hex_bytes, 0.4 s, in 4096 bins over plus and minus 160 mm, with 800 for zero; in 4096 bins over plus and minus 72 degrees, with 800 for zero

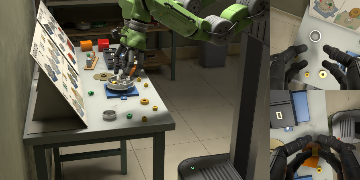R -14 527 1568, 4 98 17, 100 -5 8, 10, tips 18 -13 146, 18 13 147, -18 13 147, -18 -14 147. L -41 454 1166, -30 94 -17, -49 0 87, 30, tips 18 23 147, 18 -23 147, -18 -23 147, -18 23 147. Base. Camera 605, 0 40 91, 100 1 0

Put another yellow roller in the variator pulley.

3555D668B7957DF787EB78008008008008008008008008008008008008047FC805800800800C2A800800800800800800800800800800800800800800800
